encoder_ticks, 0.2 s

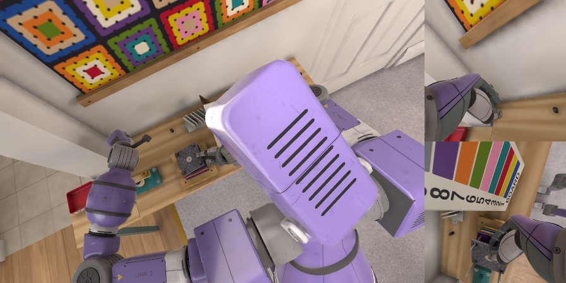R joints 90 10 -90 116 37 -75 -141, 399 188 113, 44 84 -32, -2 -34 -94, 11, tips 15 34 124, 24 60 126, 6 60 125, -10 41 62. L joints 93 81 -68 115 47 -65 68, 528 397 199, 17 0 -99, -89 -42 -16, 11, tips 15 -34 124, 24 -60 125, 7 -61 125, -10 -40 66. Torso joints 426. Base. Camera 108 123 926, 37 0 -93, -40 -90 -16
3070,2163,1023,3364,2466,1199,444,11,15,34,124,24,60,126,6,60,125,-10,41,62,3112,2974,1276,3356,2583,1303,2821,11,15,-34,124,24,-60,125,7,-61,125,-10,-40,66,426,0,0,2048

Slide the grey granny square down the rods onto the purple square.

3071,2183,1023,3384,2468,1201,443,12,15,34,124,24,61,126,6,61,125,-10,40,62,3110,2971,1277,3358,2590,1317,2801,11,15,-34,124,24,-60,125,7,-61,125,-10,-40,66,426,0,0,2048
